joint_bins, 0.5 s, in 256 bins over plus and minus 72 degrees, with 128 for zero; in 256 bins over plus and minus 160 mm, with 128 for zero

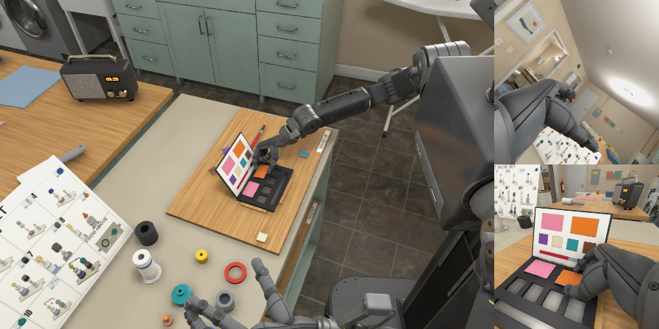R joints -8 49 -14 112 36 -35 63, 473 -250 39, 22 60 -77, 94 -34 0, 16, tips 13 19 104, 13 59 105, 5 37 61, -8 34 54, -18 33 49. L joints 3 31 29 138 49 -42 80, 470 307 451, 69 -72 10, -67 -68 -29, 81, tips 13 10 103, 18 -89 104, 3 -89 105, -11 -90 102, -24 -88 86. Torso joints 805. Base. Camera 403 485 862, 11 -67 -73, -99 -8 -7

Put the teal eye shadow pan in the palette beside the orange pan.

129 128 128 127 128 128 128 17 129 133 127 129 123 127 128 128 126 128 128 126 128 128 127 128 128 128 128 128 128 128 255 128 128 128 128 128 128 128 128 128 128 128 128 128 128 128 128 128 128 128
